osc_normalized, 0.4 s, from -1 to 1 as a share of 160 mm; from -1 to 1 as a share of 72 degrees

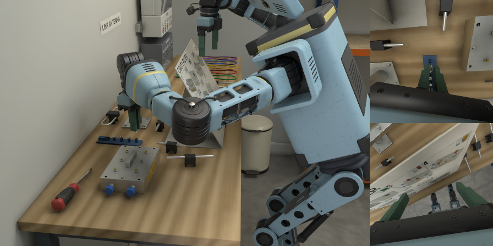R 379 52 1134, 0 0 -100, 0 -100 0, 110. L 488 401 948, 1 -1 -100, 0 100 -1, 9. Base. Camera -149 1353 1468, 40 -82 -41, -90 -43 -1

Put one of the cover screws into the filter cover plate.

[0.000, 0.000, 0.000, 0.000, 0.000, 0.000, -1.00, -0.223, 0.333, 0.121, -0.001, 0.004, 0.260, 0.99, 0.000, 0.000, 0.000]
